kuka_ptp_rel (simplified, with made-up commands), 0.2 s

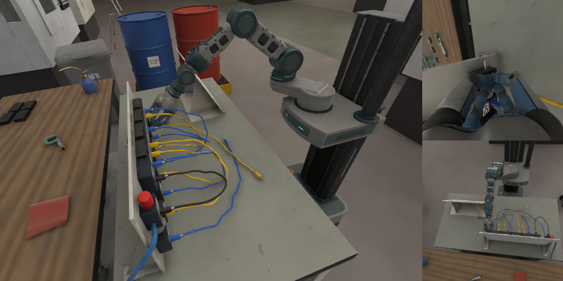R joints 61 -57 44 89 -2 5 -137, 754 -175 98, 67 -1 -75, -51 72 -47, 3, tips 0 -7 158, 13 0 160, 0 15 160, -9 0 159. Torso joints 588. Base. Camera 693 653 632, -18 -74 -65, -96 28 -6

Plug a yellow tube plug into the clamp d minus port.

PTP_REL {A1 1.93, A2 -2.48, A3 -0.41, A4 3.30, A5 0.55, A6 -6.23, A7 0.19}
GRIP(0.0)
